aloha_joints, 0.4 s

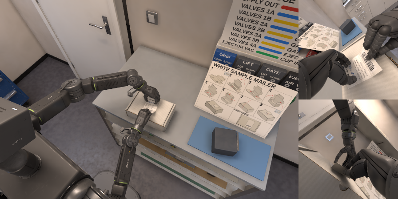R joints -1 -1 -24 104 -58 -19 55, 552 -36 925, 81 12 -57, 56 8 82, 0, tips 13 33 104, 14 42 105, 6 38 53, -8 35 47, -18 35 43. L joints 70 13 -74 58 87 -56 -33, 618 -21 923, 0 0 -100, -35 94 0, 36, tips 13 -15 105, 18 -63 105, 3 -63 105, -11 -64 102, -23 -66 91. Torso joints 756. Base. Camera 164 -386 1838, 42 35 -84, 58 -81 -5
[1.223, 0.223, -1.296, 1.007, 1.513, -0.982, -0.578, 0.44, 0.013, -0.015, 0.105, 0.018, -0.063, 0.105, 0.003, -0.063, 0.105, -0.011, -0.064, 0.102, -0.023, -0.066, 0.091, -0.026, -0.011, -0.423, 1.820, -1.012, -0.330, 0.954, 0.00, 0.013, 0.033, 0.104, 0.014, 0.042, 0.105, 0.006, 0.038, 0.053, -0.008, 0.035, 0.047, -0.018, 0.035, 0.043, 0.756, 0.000, 0.000, 0.000]

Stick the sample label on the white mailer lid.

[1.198, 0.192, -1.294, 0.951, 1.514, -0.962, -0.621, 0.45, 0.013, -0.015, 0.105, 0.018, -0.063, 0.105, 0.003, -0.064, 0.105, -0.011, -0.064, 0.102, -0.023, -0.066, 0.091, -0.025, -0.010, -0.423, 1.816, -1.014, -0.330, 0.958, 0.00, 0.015, 0.042, 0.101, 0.015, 0.035, 0.103, 0.006, 0.038, 0.053, -0.008, 0.035, 0.047, -0.018, 0.034, 0.044, 0.756, 0.000, 0.000, 0.000]
